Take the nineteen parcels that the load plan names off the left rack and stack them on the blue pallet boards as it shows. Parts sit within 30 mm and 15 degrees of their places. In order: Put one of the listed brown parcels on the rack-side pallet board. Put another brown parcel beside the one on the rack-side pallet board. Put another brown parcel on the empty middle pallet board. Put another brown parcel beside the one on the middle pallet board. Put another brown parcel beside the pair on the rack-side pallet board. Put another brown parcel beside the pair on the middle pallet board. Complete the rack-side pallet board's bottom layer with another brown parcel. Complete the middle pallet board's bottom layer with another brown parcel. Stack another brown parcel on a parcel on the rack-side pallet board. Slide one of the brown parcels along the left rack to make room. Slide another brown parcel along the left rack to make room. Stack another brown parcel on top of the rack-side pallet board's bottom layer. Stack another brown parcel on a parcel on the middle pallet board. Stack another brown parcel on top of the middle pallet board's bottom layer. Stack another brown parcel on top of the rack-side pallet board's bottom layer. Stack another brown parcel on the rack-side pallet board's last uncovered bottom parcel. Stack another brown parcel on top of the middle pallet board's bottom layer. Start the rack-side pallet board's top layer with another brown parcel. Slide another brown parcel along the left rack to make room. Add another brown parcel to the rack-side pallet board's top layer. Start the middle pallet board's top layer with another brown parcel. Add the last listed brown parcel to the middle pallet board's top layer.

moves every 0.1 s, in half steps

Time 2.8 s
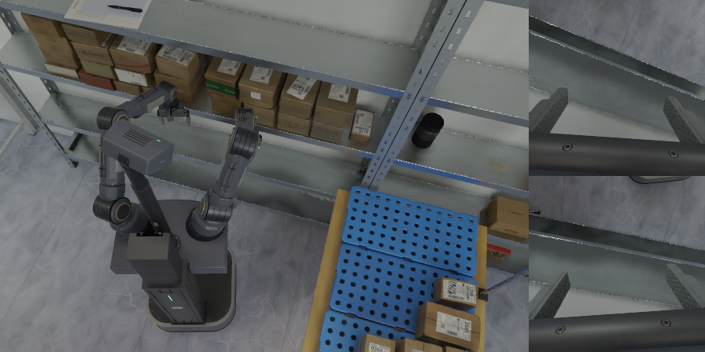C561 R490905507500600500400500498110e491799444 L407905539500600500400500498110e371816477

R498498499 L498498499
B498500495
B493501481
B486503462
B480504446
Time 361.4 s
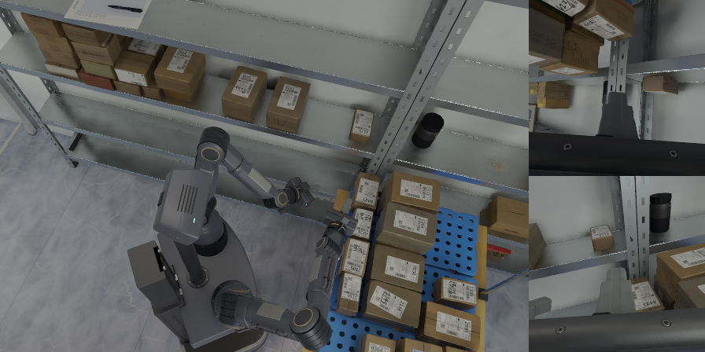C561 R588849417542519589590504457000e541806297 L561867440574546548445500584000e467785433

L429462533502470479500e455488491
L441472525501476481500e466494493
L459480518500484486500e476496496
L476488510500492493500
hold
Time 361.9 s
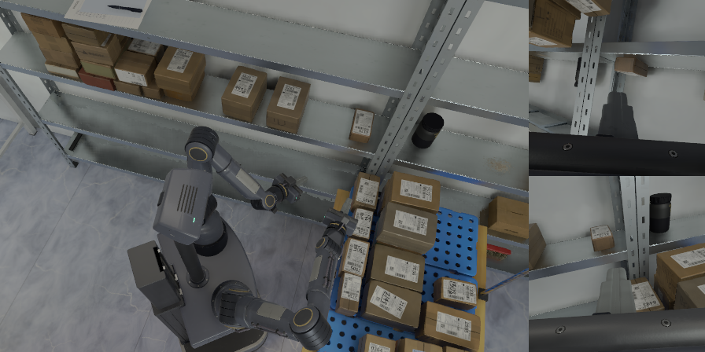C561 R588849417542519589590504457000e541806297 L550861445572537559434508575000e458783432

hold
hold
B500502504
B499507516
B498514533
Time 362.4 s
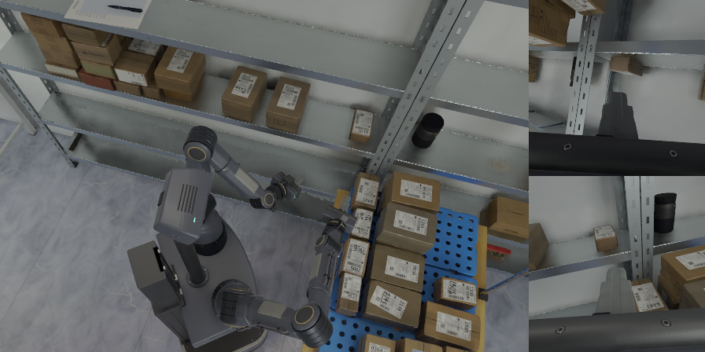C561 R586849421539519590591504459000e541806299 L547861448570537562432507573000e456783433

B497521549
B496527561
B495530569
L496498499 B495531571
B495530569
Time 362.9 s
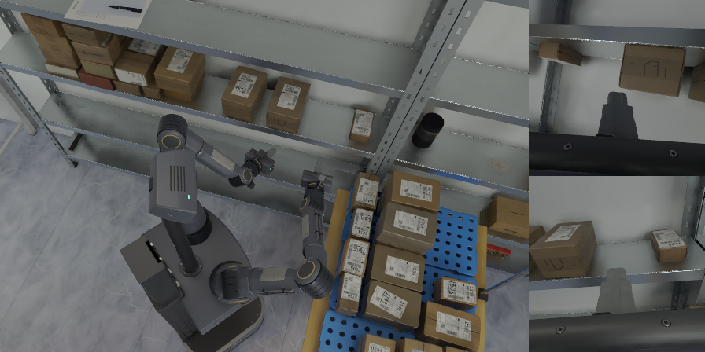C561 R560849463518519596598504481000e545806331 L516861480554537576417508555000e433783443

B496525559
B497520548
B498513532
B499506515
hold
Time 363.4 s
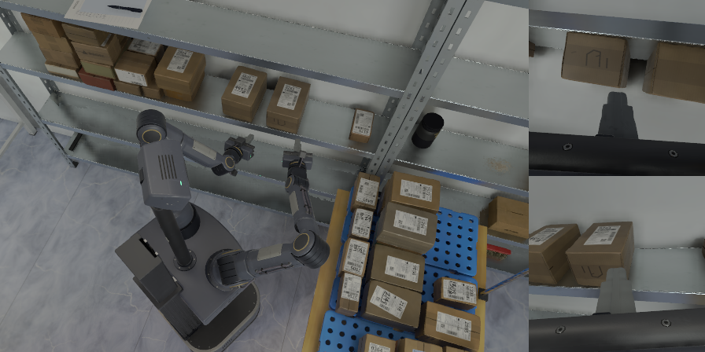C561 R542849482506520598600504493000e544806352 L497861494544537582411508545000e416783447

hold
hold
hold
hold
R503512521504500498500e524524521 L503504521
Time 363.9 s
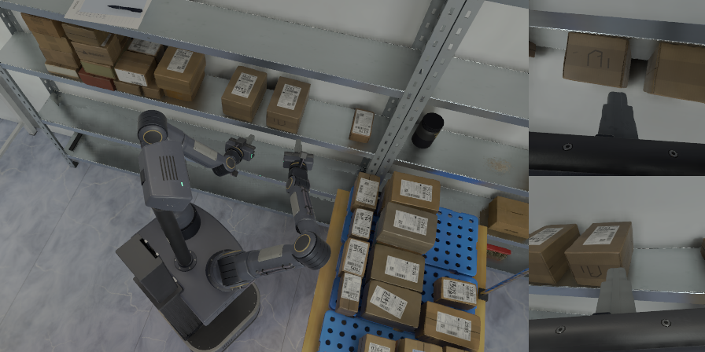C561 R543849481506519598600504493000e544806352 L498861493544537582411508545000e417783447

R508526544509500497500 L508510544
R517546575517502497500 L517520577503500499500
R520554591521502495500 L519522596504502498500
R520562601522502493500 L521524604504502498500
R520562601522502493500 L520524606
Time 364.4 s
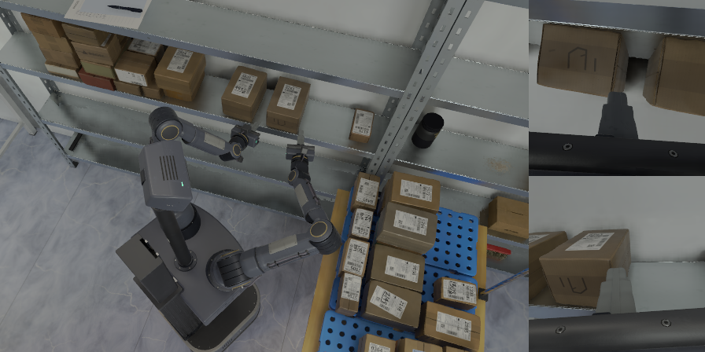C561 R548863503508504600600501492000e558827371 L503867515545535582411507545000e426786452

R517550582519502494500 L516520586503502499500
R512536557515500496500e513588555 L511514561
R505516528e504546529 L504506529
R502506508 L500500510
hold
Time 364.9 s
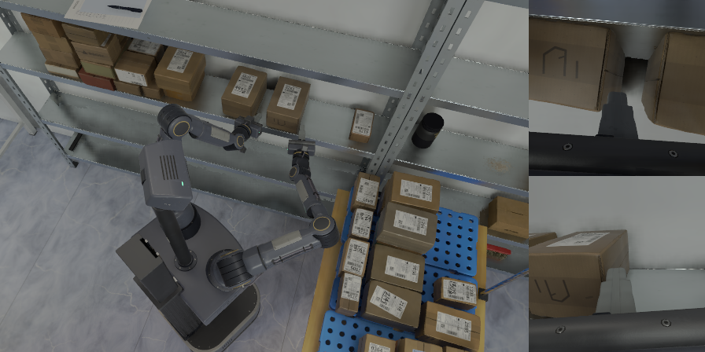C561 R550869513508495600600499492000e561845383 L505870527546534582412507546000e433789458

hold
R506496519 L508498517
R513496541 L514498539
R518498558 L518500558
R520500567 L518498563
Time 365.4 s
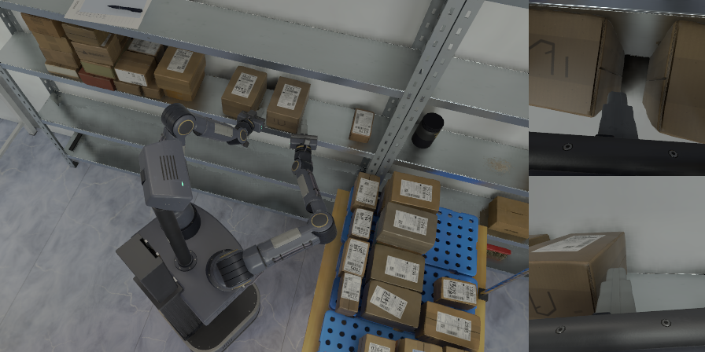C561 R554869522508495600600499492000e560849388 L508870536546534582412507546000e435791460

R519498571 L514498553
R517496570 L510498538
R511496561e478560550 L510498524
R502498550e477552545 L514496515
R487500530e480518532 L524498504
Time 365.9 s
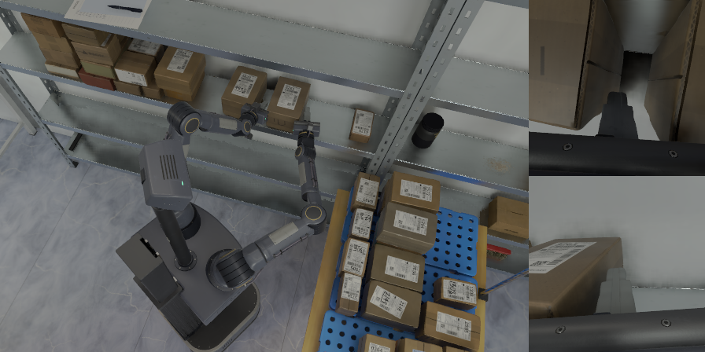C561 R557869539508495600600499492000e555861401 L512869544546534582412507546000e439793464

R472498512e485488521 L531498494
R468496505 L530496492
R465498505 L532496488
R461498504 L531496487
hold
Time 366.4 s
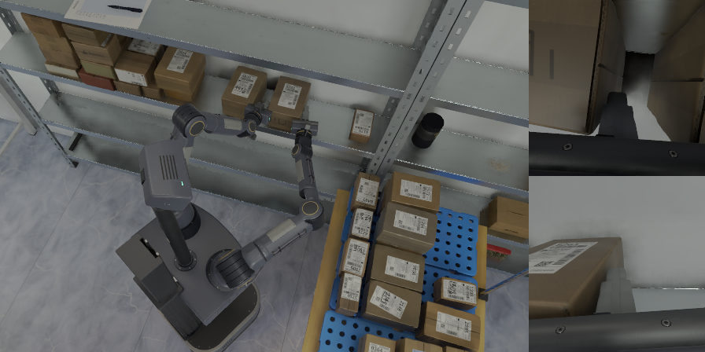C561 R556869539512495599599499488000e553857404 L514870544542534584410506543000e443795463

R458498505
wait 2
R455498506 L531496487
R455496506 L533494487
R453490504 L532490485
R451484500 L531482480
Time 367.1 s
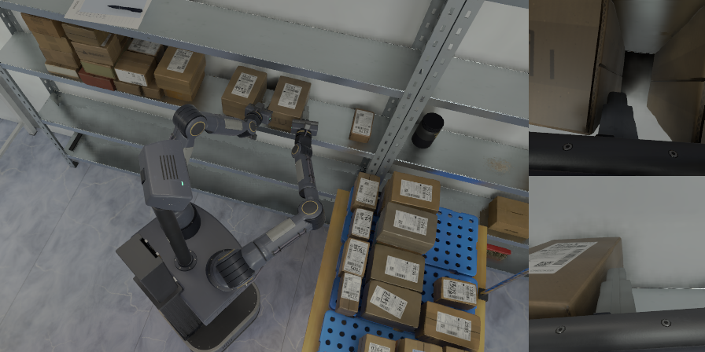C561 R556869539512495599599499488000e553856404 L515870544542534584410506542000e444795462

R446476483 L525476464
R439470461 L520470443
R431472434 L513470414
R428478414 L506476395
R424484402e525460432 L504482381
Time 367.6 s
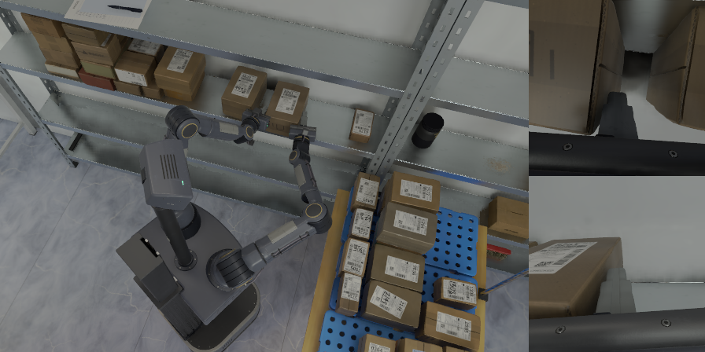C561 R553866529513497599599499487000e557845394 L512867535542535584410506542000e438790456

R423488396e521464430 L502486377
R421488395e517466429 L501488375
R421488395e514472430 L501488375
R423486396e509472431 L503486376503510495500
R423488396 L502486377
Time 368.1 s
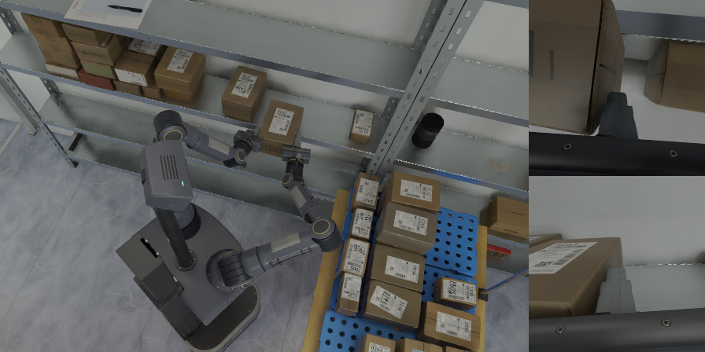C561 R546866502513497599599499487000e560833374 L504866507541535584409506542000e429785447

R428488414 L506488395
R436488441 L514488423
R443488473 L522488454
R448488494 L527488475
hold
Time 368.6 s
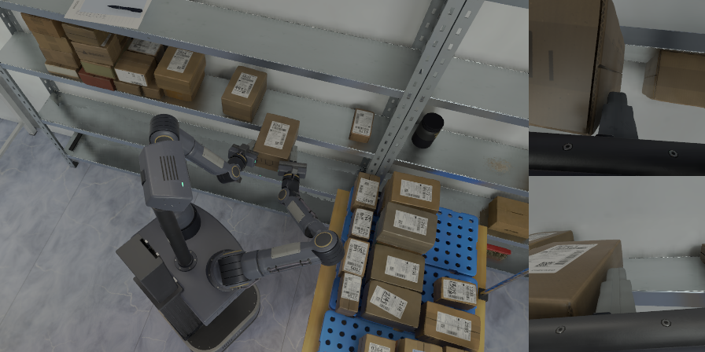C561 R541865484512497599599499488000e560830363 L499866490540535584409506541000e427784443

hold
hold
B499499500
B492495500
B480489500
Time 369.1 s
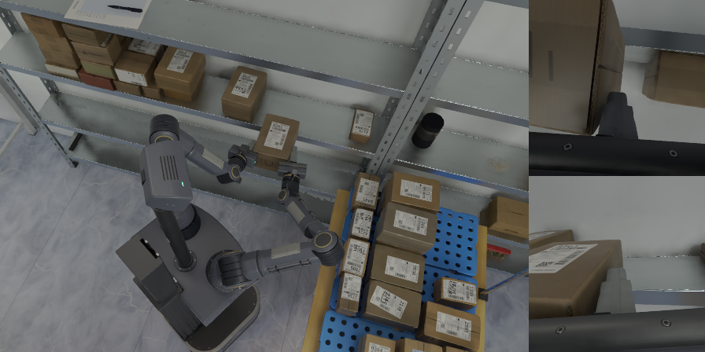C561 R541866483512497599599499488000e560830362 L499866488540535584409506541000e426784442

B471484500
B471484500
B483490500
B501500500
B512507500
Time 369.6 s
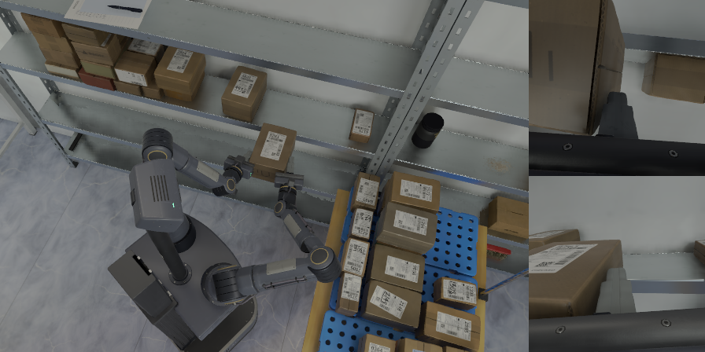C561 R538865472512497599599499488000e557830351 L496865477541535585409506541000e424784431

B515509500
hold
hold
hold
hold
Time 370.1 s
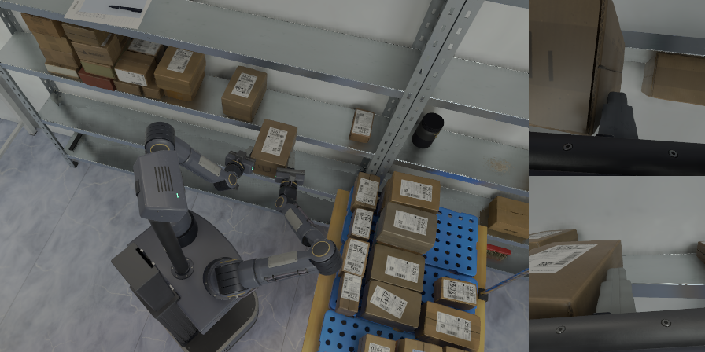C561 R538865476512497599599499488000e558829355 L497865481541535585409506541000e424784435

hold
hold
hold
hold
hold
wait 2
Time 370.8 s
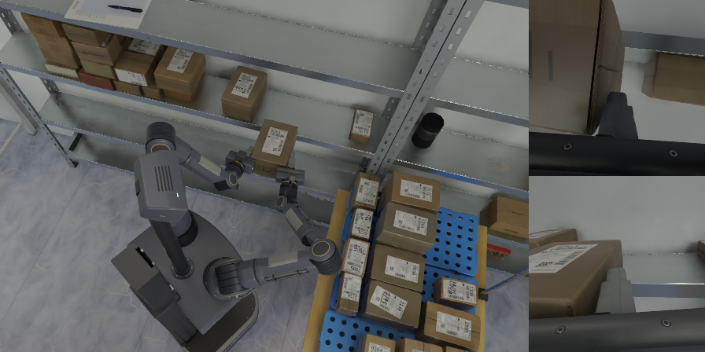C561 R539865477512497599599499488000e558830355 L497866482541535585409506541000e425784435

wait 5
L532490485 B501499497
B503499494
B504499492
B505498490
B506498487
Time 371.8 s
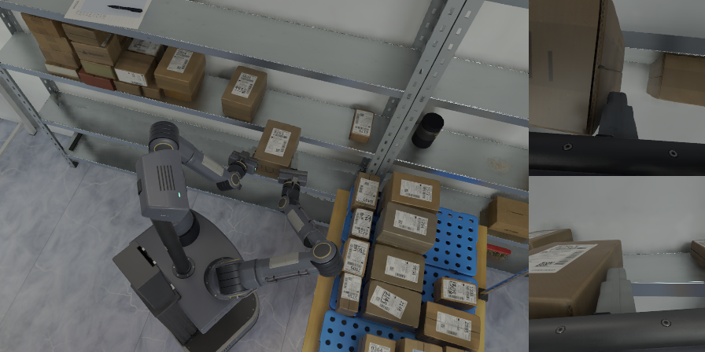C561 R542866475514497599599499486000e559830353 L501866481542535584410506543000e428784436

B508497485
B508497484
B509497483
B509497482
B509497482
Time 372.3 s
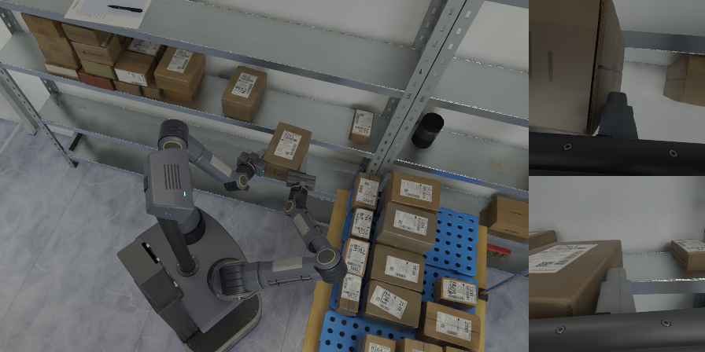C561 R552866471520497598598499480000e562829348 L511866479547535581413506548000e435784439

B508497483
B508497484
B508497485
B507498486
B506498488
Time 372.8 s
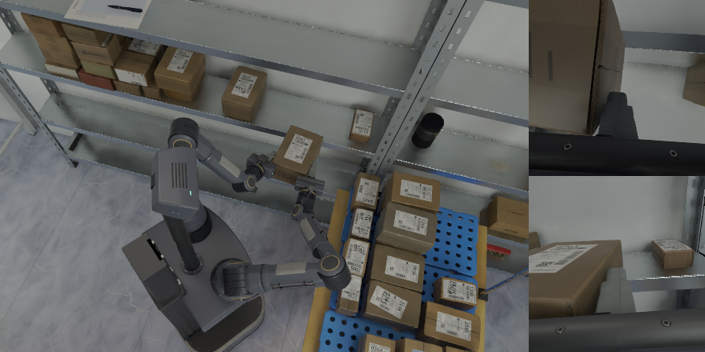C561 R562866466526497597597499474000e564829343 L521866476552535578416506553000e443784440

B504498491
B503499494
B502500496
hold
B501499498
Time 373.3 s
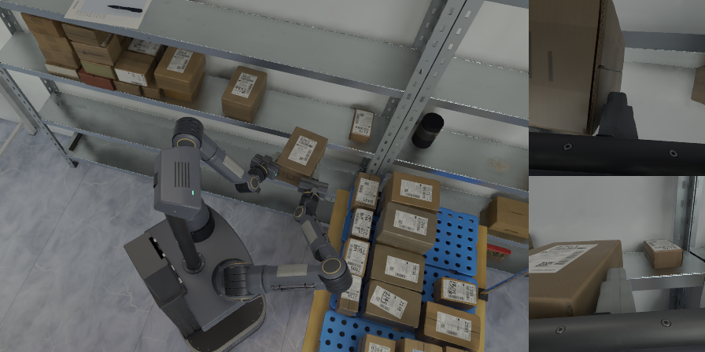C561 R565866464528497596596499472000e565829340 L525866475554535577417506555000e446784441

B502499496
B504498492
B505498489
B507498487
B507498486
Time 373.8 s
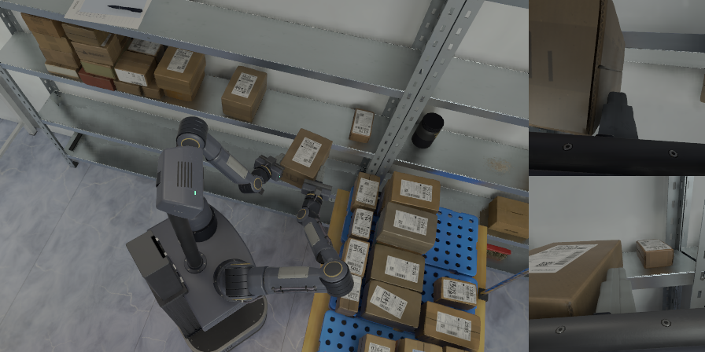C561 R570866461531497595595499469000e566830338 L530866473556535576418506558000e450784441

B508497485
B508497483
B509497482
B509497482
B509497483
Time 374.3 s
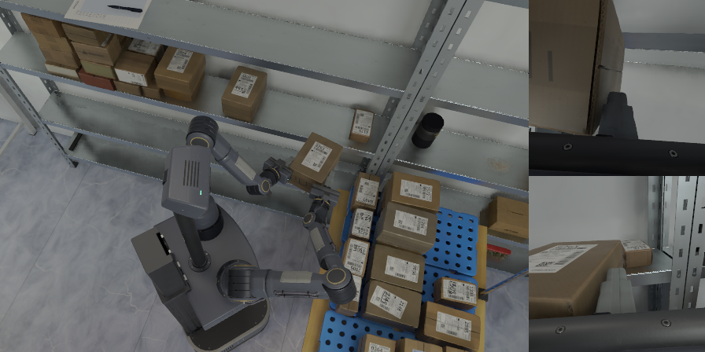C561 R579866454536497593593499464000e568829332 L540866470560535572422506562000e458784442

B508497484
B507497485
B506498487
B505498490
B504499492
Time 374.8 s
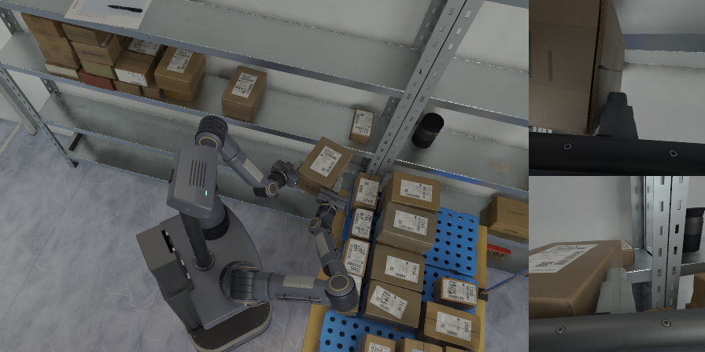C561 R586866449541497591591499459000e569829327 L548866466564535569425506566000e465784443

B503499495
hold
B501499499
B502499496
B503499493
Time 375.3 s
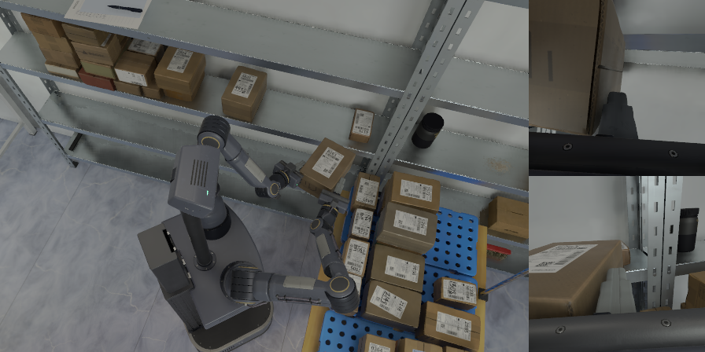C561 R588866447542497591591499458000e569829325 L550866465564535568426506567000e467784443

B504499490
B506498489
B507497486
B508497485
B508497483
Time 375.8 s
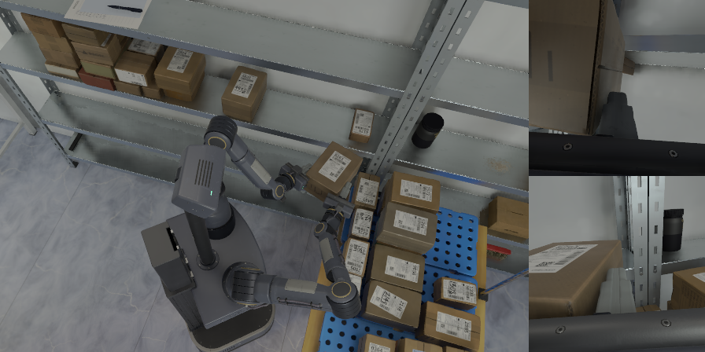C561 R594866442546497589589499454000e570830321 L557866461567535565429506570000e473784443

B509497482
B509497482
B509497483
B508497484
B507497485
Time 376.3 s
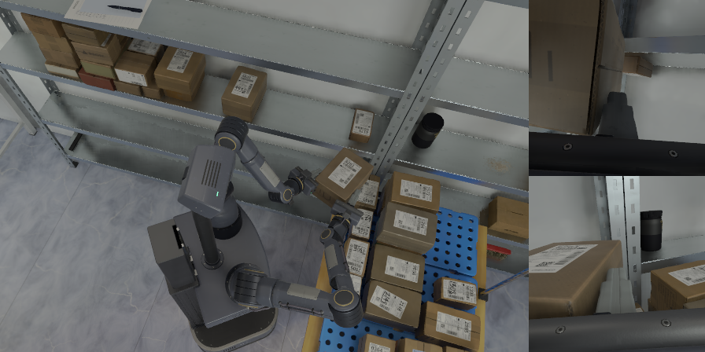C561 R602866434551497586586499449000e571829315 L566866455571535561433506574000e481784442

B507498486
B506498489
B504499492
B503499494
hold
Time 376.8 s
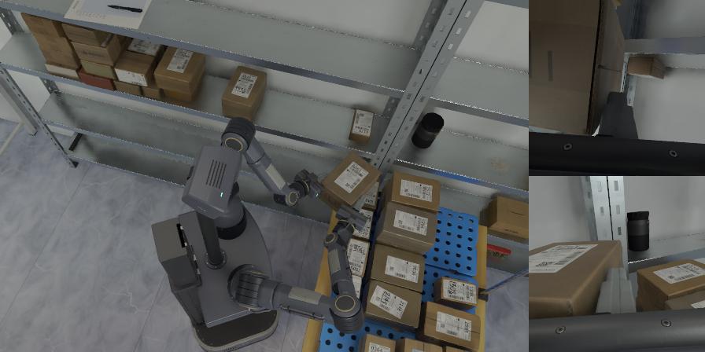C561 R607866429554497584584499446000e571829311 L572866452574535558436506577000e486784442

B501499497
B502499495
B505498491
B507498487
B507498485
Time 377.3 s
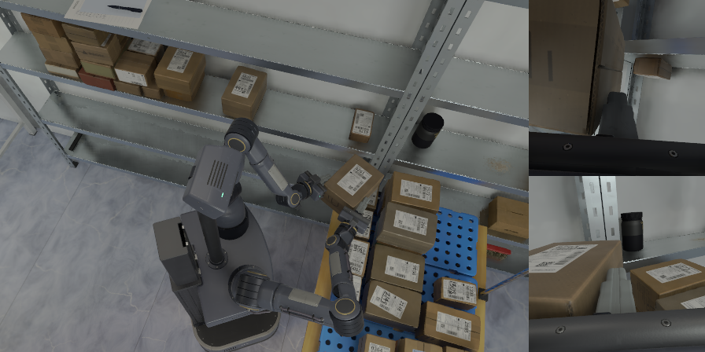C561 R610866425556497583583499444000e571830309 L576866449575535556438506578000e490784441

B507498485
B506498489
B504498493
hold
B497501506
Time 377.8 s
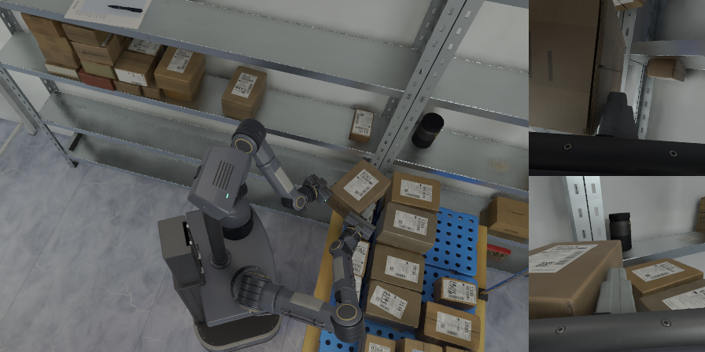C561 R614866420559497580580499441000e571829305 L581866445577535554441506581000e495784440

B492501516
B490501518
hold
hold
hold
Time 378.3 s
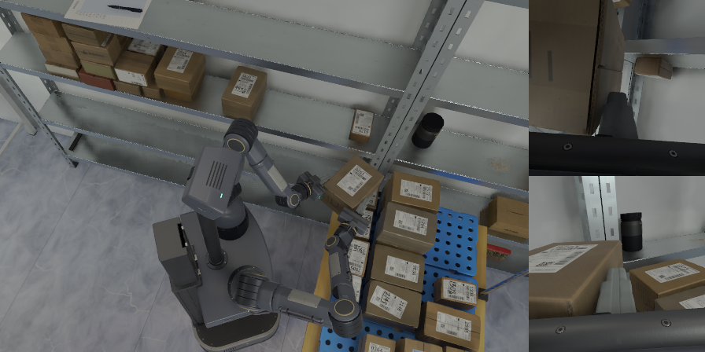C561 R609865425556497583583499444000e571829308 L575865449575534557438506578000e489784441

hold
hold
hold
hold
hold
hold
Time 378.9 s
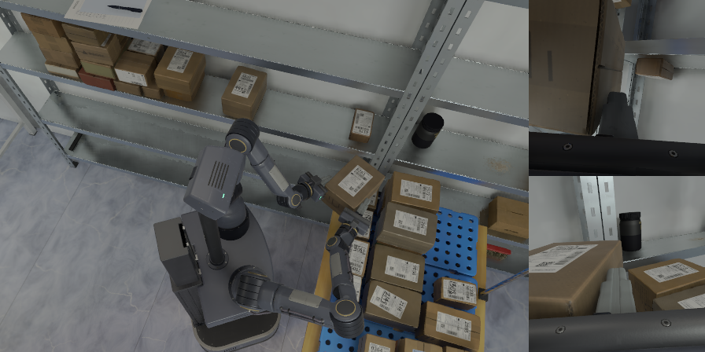C561 R610866425556497583583499444000e571829308 L575866449575534557438506578000e490784441

hold
hold
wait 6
R469474513 L529474462
R481460496505492496500 L539460447499514497500
R491454474503500495500 L554456432499522494500
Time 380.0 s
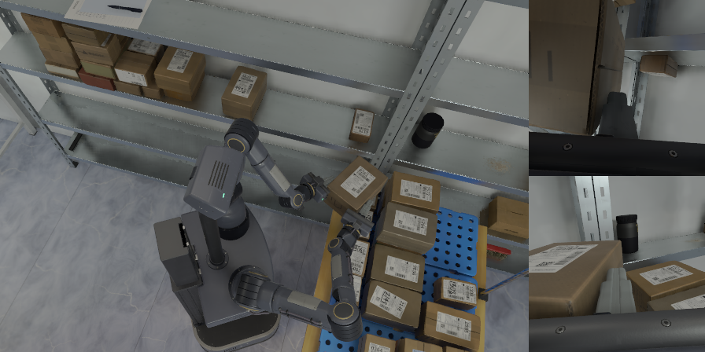C561 R611863422557497582582500443000e569828305 L577863446575535556438505579000e489784440

R497460459503508495500 L565464426499530494500
R501472452503516495500 L572474423498538496500
R500482451503520495500e477474491 L575484423499542497500
R500486451503522495500e481474496 L576488421498544496500
R500488451503524495500 L574490417498546496500
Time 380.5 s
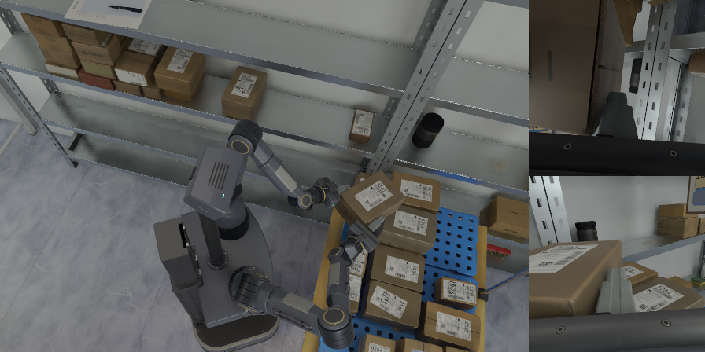C561 R620859402575498566566499425000e561819299 L593859433587535536460506591000e492784440

R501486452503524495500 L573488414498546496500
R502488455503522495500 L570490412499546497500
R502488458503522495500 L568488411498544496500
R503488456502524494500 L568490408498546496500
R504486459502524494500 L566488404497546498500
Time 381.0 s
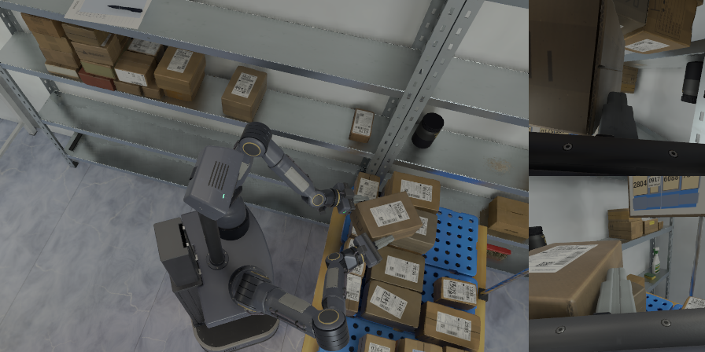C561 R626859384590497544544499410000e556815298 L608859422593534512485506599000e500787439

R505488460502524494500 L564488403497546498500
R507486461502522494500 L561488401497544498500
R509488462502522494500 L557488399497544498500
R508486464502522494500 L554488396497546498500
R509486465500524493500 L552490395497546498500
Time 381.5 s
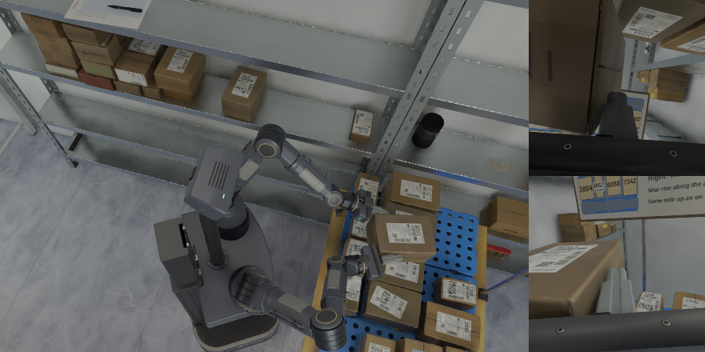C561 R632859364599497514514499401000e554813297 L626859406592535482517506598000e512792442

R512486465499524494500 L552490392497546498500
R513490467499522494500 L548494395497544498500
R509506484499516494500 L532508408497538498500
R506526502499508494500 L518528425497530498500
R505548518499500494500 L501548442
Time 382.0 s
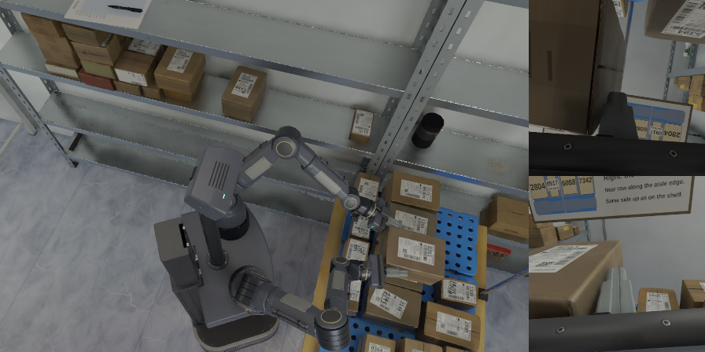C561 R635864352600497493493499400000e557816298 L638865394586534463537506593000e527805449

R501560527e554558517 L491560453
R499568530 L485570458
R501566534 L487568459
R501568534 L487570459
R502568533 L488570460
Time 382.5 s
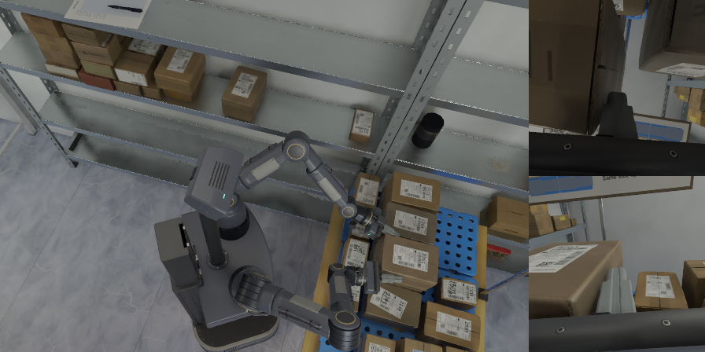C561 R636884352600497493493499400000e568831299 L639884394587534463537506593000e536817453

R503556534 L491558460
R506544533 L494546459
R506530533 L492532458
R502520533 L489522459e520544514
R500512532 L486514457
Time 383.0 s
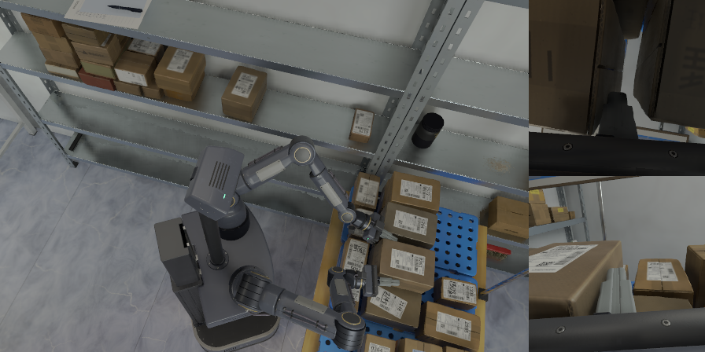C561 R638896353600497493493499400000e574843301 L641896394586534463537506593000e542827456

R497508532 L483510457
R499508530 L483510457
R497508529 L484510455
R499506530 L484508455
R499508530 L486508457497514501500
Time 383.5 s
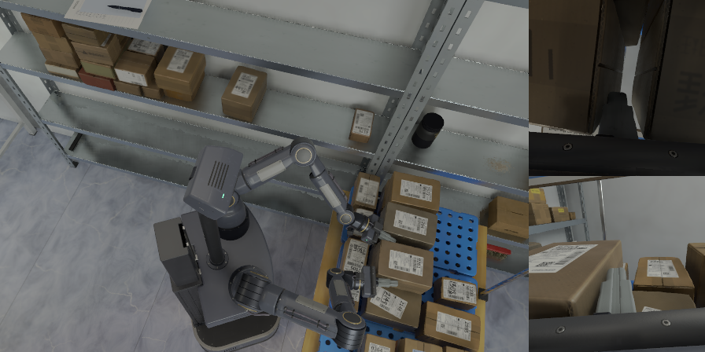C561 R638900353600494493492498400000e575848302 L641900395587533463537506593000e544832457

L487504455
hold
hold
R498496518 L488496468
R494494505 L489496480
R492494494 L495498494
